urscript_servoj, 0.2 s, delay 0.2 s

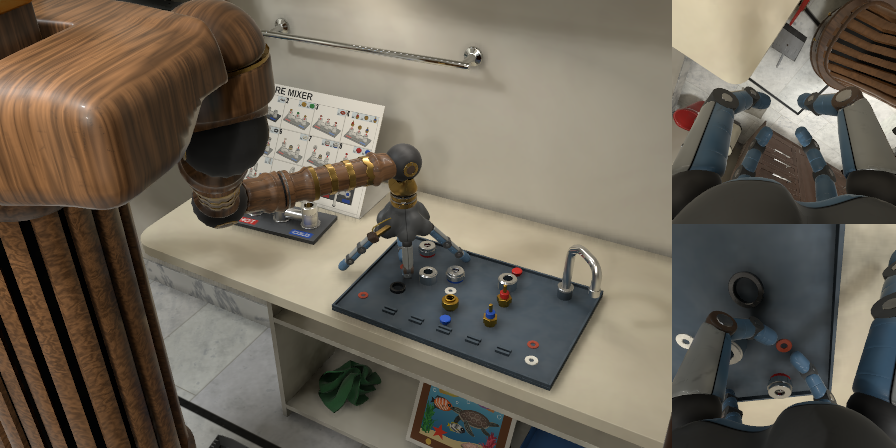R joints -47 48 92 90 -48 -89 -70, 659 -291 8, 0 0 -100, 90 43 0, 33, tips 0 -26 163, 146 0 157, 1 26 163, -144 0 159. L joints 76 77 -96 142 77 -97 140, 436 300 276, 0 0 -100, -26 -96 0, 60, tips 0 40 179, 39 0 179, 0 -40 179, -40 0 179. Torso joints 410. Base. Camera -692 -786 1067, 75 37 -54, 40 -91 -6
servoj([-0.8148, 0.8431, 1.5974, 1.5696, -0.8397, -1.5494, -1.2222]) # right
rq_move(212) # right
set_thumb([0.000, -0.026, 0.163]) # right
set_index([0.146, 0.000, 0.157]) # right
set_middle([0.001, 0.026, 0.163]) # right
set_ring([-0.144, 0.000, 0.159]) # right
servoj([1.3329, 1.3401, -1.6741, 2.4744, 1.3395, -1.6891, 2.4430]) # left
rq_move(177) # left
set_thumb([0.000, 0.040, 0.179]) # left
set_index([0.039, 0.000, 0.179]) # left
set_middle([0.000, -0.040, 0.179]) # left
set_ring([-0.040, 0.000, 0.179]) # left
set_torso([0.410])
set_base([0.000, 0.000, 0.0000])

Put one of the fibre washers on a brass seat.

servoj([-0.8151, 0.8427, 1.5977, 1.5703, -0.8391, -1.5490, -1.2230]) # right
rq_move(244) # right
set_thumb([0.000, -0.013, 0.163]) # right
set_index([0.146, 0.000, 0.158]) # right
set_middle([0.000, 0.013, 0.163]) # right
set_ring([-0.146, 0.000, 0.158]) # right
set_index([0.040, 0.000, 0.179]) # left
set_base([0.000, 0.000, 0.0002])
